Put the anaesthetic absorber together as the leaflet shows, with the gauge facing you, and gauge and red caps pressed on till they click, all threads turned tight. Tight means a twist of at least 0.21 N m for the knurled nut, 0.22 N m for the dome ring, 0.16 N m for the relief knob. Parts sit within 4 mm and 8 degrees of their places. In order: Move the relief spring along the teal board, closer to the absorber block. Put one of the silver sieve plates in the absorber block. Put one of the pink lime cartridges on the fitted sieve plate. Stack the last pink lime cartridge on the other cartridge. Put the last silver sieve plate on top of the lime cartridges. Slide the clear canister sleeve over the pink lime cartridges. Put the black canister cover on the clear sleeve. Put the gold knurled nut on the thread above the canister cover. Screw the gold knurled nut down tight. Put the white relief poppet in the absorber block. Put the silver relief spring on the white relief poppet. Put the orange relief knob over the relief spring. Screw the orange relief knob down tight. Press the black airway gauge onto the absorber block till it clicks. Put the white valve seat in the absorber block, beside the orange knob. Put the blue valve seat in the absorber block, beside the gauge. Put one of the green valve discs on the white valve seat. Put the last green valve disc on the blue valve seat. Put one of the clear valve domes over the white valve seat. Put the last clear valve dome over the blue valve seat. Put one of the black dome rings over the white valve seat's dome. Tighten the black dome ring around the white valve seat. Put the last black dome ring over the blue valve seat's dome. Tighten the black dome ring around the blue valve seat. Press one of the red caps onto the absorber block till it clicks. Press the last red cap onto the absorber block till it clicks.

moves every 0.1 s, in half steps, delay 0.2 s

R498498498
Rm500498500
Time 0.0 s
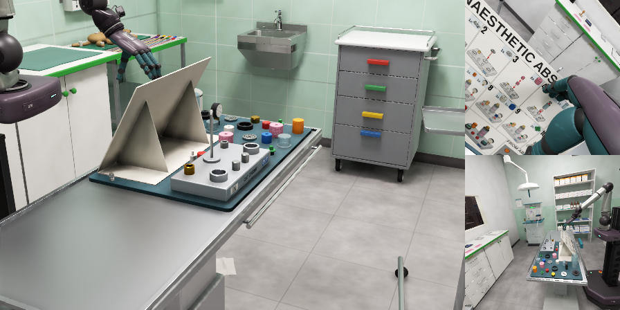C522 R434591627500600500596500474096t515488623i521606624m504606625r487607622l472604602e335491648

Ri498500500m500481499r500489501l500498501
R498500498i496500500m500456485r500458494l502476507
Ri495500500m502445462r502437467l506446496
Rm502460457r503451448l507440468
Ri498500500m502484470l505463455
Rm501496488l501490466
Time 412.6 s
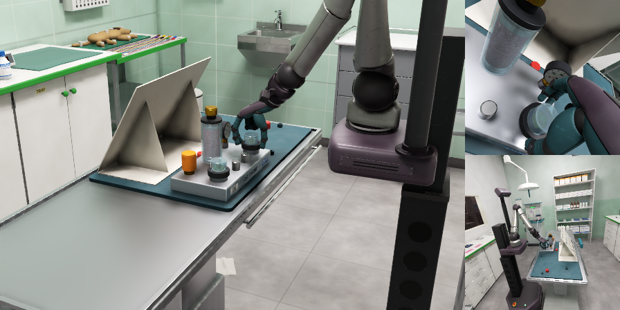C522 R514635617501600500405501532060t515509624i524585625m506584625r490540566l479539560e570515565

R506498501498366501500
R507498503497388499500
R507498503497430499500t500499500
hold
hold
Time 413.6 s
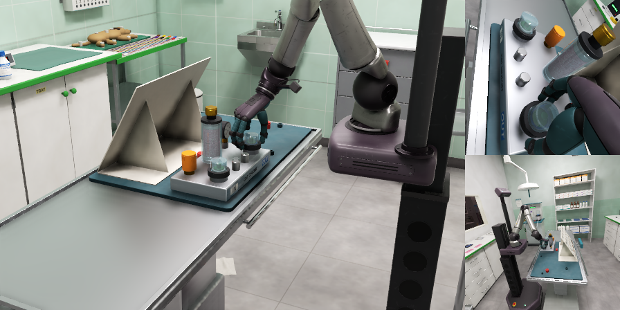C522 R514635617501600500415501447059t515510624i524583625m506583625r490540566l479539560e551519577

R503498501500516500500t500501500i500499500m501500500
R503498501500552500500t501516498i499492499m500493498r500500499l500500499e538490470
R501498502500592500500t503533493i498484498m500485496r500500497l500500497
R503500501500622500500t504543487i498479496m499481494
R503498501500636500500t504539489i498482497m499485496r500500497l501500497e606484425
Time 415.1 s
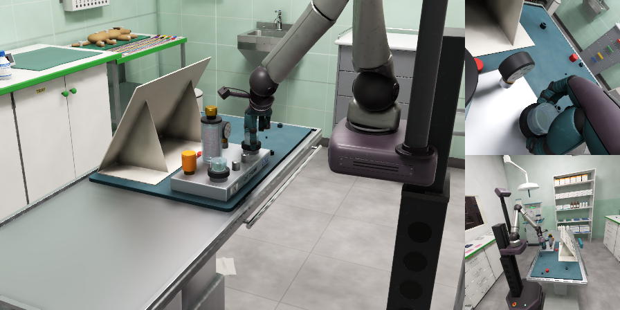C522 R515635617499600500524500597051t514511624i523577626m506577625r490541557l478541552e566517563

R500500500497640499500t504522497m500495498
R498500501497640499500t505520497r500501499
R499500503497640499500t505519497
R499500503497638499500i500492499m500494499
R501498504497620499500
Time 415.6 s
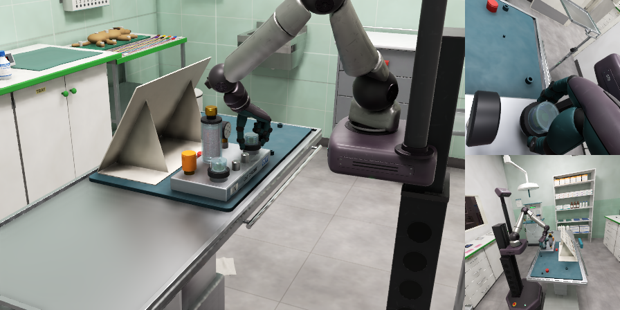C522 R515635616499600501591501541049t513514624i523578625m506578625r490543556l478542551e547528563

R501498504499598498500t505519498i499491499m500492499
R501498504500574500500
R502498506500560500500
R502498506498548501500
R502498506498542501500t504517497m500492498
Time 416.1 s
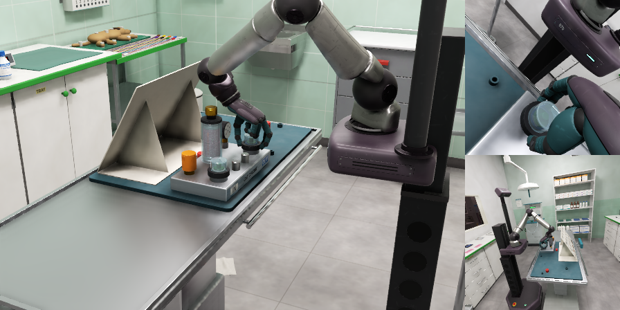C522 R515635616500600501596500473049t514514625i523579626m506578626r490543556l478542551e537532570

R502500506500538500500
R503500505501536502500t504516498i500491499m500493498
R503498505501526502500
Rt504517498m500492498
Rt504518497
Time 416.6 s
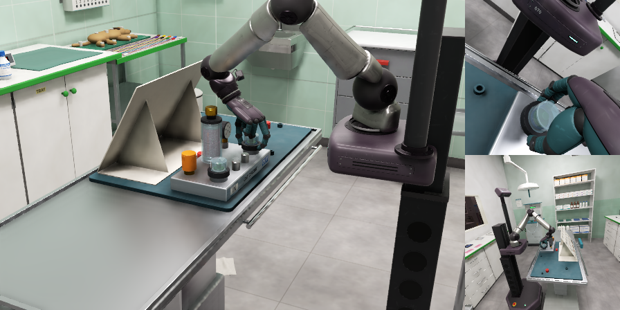C522 R514635616500600500585500448049t514514624i524579626m506578625r490543556l478542551e535533573

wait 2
Rt502509499i500495499m500496499
R503498505500498500500t500499500i500499500m500499500
Rt500498500i500502500m500502500
R503498505500492500500t500496500i500504500m500504500
R502500503500474500500t501495500i500506500m500506500r500499502l500499501
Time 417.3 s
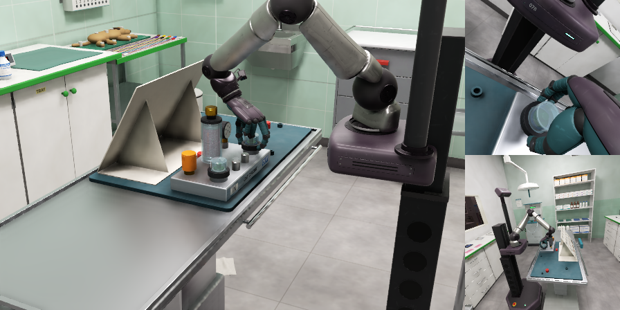C522 R515635616500600500585500447053t514512624i524580626m505579625r490543556l478542551e535533573

R501500502500450500500t501497500i500504500m501505500r500497503l501497503
R500500500500434500500i500501500m501502500r500499505l500499504
R501498502500432500500r500499503l500499503
R501498502500450500500r500501505l500501504
Rr500499505l501499504
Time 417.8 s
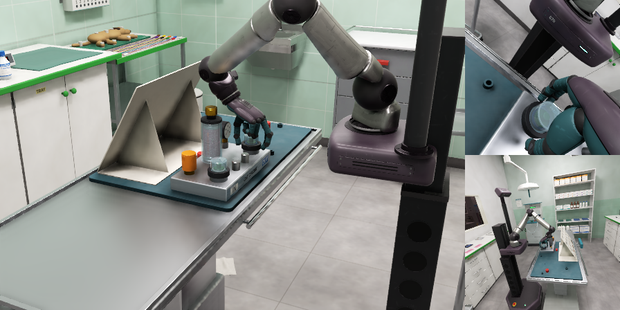C522 R514635617500600500597500477061t515509624i524585625m506585625r490541560l478540555e537532570

Rl501499504
Rr500500502
Rt500501500r500500501
hold
Rt500505500i500495500m500495500
hold
Rt500505500i500495500m500495500
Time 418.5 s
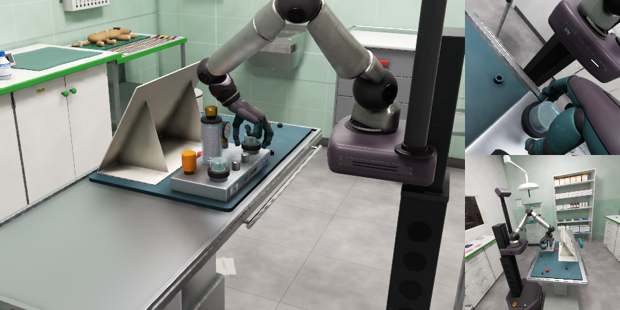C522 R514635617500600500599500488060t515509624i524584625m506585625r490540566l479539560e539532569

Rt500504500i500499500m500499500
Rt501500500
Rt501516498i499492499m500492498r500500499l500500499
Rt502532492i499483497m499483495r500500497l500500497
Rt504543486i498477495m499478493l501500497
R503498501500504500500r500500497
R504498499500514500500t504543485i497476495m500476493r500500497l501501497
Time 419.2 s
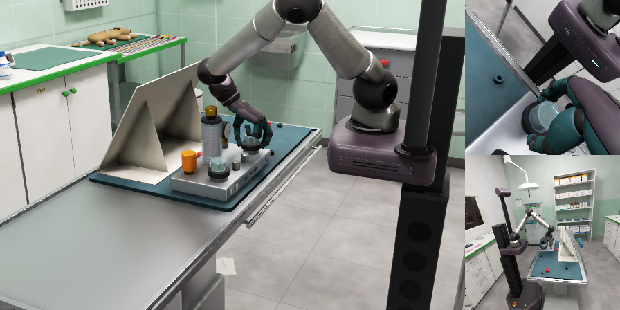C522 R514635617500600500599500488049t515516624i524579625m506580625r490540564l479539558e538532569

R504498499500522500500
R504498499500528500500r500500497l500500498
R502498499500530500500r500500497l500500498
R502498499500530500500
R502498499500530500500
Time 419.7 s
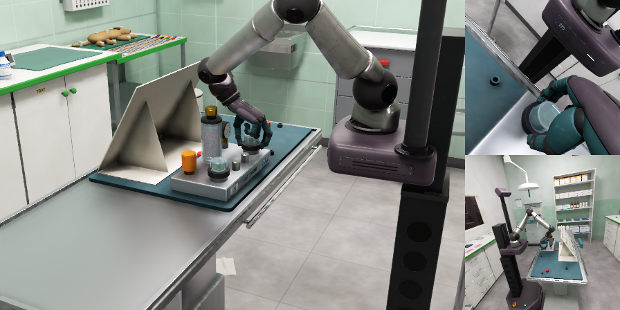C522 R514635617500600501597500474048t515516624i524578625m506579625r490540559l479539554e537532570

R502498499498530501500r499501498l500501499
R502498499498526501500
hold
Rr500502499l500501499
hold
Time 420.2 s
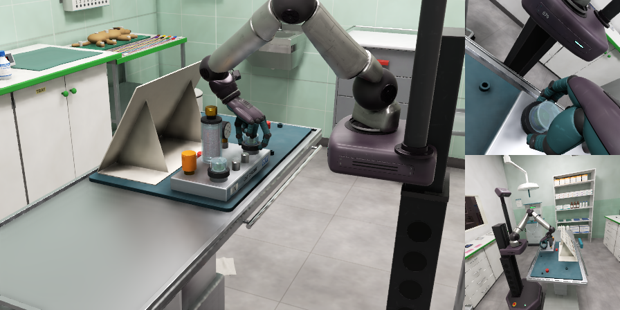C522 R514635616500600501590501456048t515516624i524578625m506579625r490541557l478541552e536532572

hold
R502498499500498500500t501523495i499488498m500488497
R502498499500490500500t501500500i500499500m500499500r500499500
R502500499500458500500t500498500i500502500m500502500
R501500502500424500500t499497500i500504500m500504500
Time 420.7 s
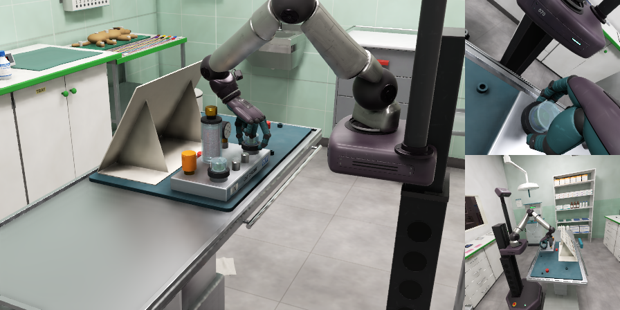C522 R515635616500600501590501456050t516514625i524579625m506579625r490542556l478541551e536532572

R501500502500398500500t498491499i500508500m500509500r500499502l500499502
R504498502500386500500i499508500r500497503l501497503
R504498502500384500500t499497500i499502500m500501500r500499506l501498505
R502498503500382500500t500502500i500498500
R502498503502382499500i500497500m500497500r500500503
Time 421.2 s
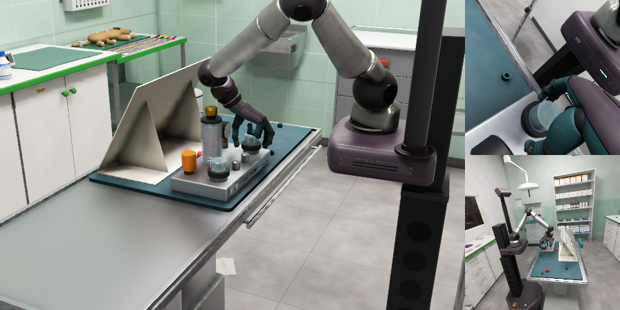C522 R515635616499600500595501530066t515506624i524587625m506587625r490540561l479539555e544529566

R502498503502388499500t500502500r500500502l500500502
R503498501502420499500r500500502
R503498501500456500500r500500502l500500502
Rr500500502
Rl500500502
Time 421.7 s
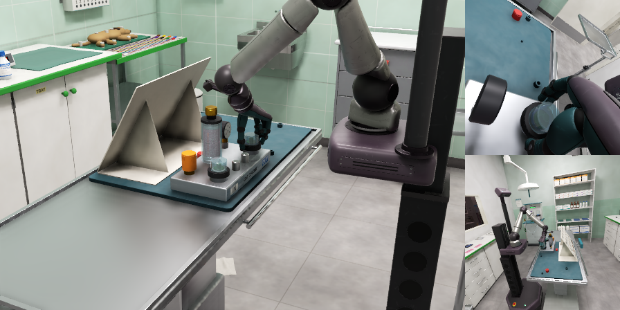C522 R515635616500600499562501578062t515508624i524585625m506585626r490540564l479539558e555523562

hold
hold
R503500501501502502500t500506500i500495500m500495500
R503500501501504502500
R503500501500508500500t500505500i500495500m500495500
R502498503500514500500t500501500i500499500m500499500
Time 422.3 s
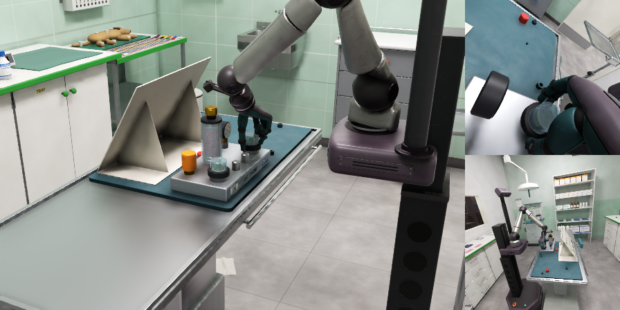C522 R514635616499600500562501579054t515512624i524580625m506581626r490540566l478539560e556522562

R502498503500538500500t501516498i499493499m500493498r500500499l501500499
R504498502500564500500t503533493i499485498m500485496r500500497l501500497
R504500502500584500500t504542487i498480496m499480494
R504500502500592500500t504538490i498483497m499482495r500500497l501500497
R504498502500596500500t504535491i498483497r500500497l501500497
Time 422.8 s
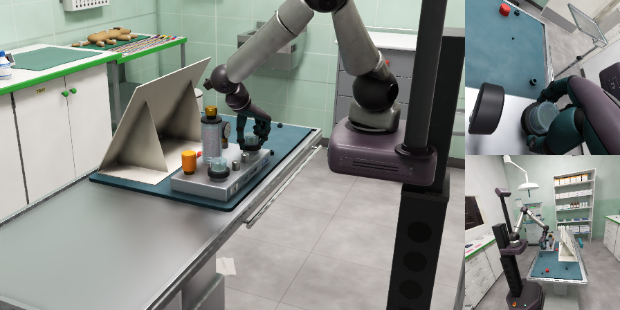C522 R514635617499600500583501556049t515515624i524577625m506579625r490540563l479539557e550526562

R503498501498594501500t503529494i499486498m501485497
R503498501497588499500t503523496i499489499m501489498r500500497l500500498
R503498501497580499500t502517497i499492499m501491498l500500498
R501500502498568501500t502513498i499494499m500493498r500501497l500500498
R501500502498558501500t503510499i499496499m500494499l500501498
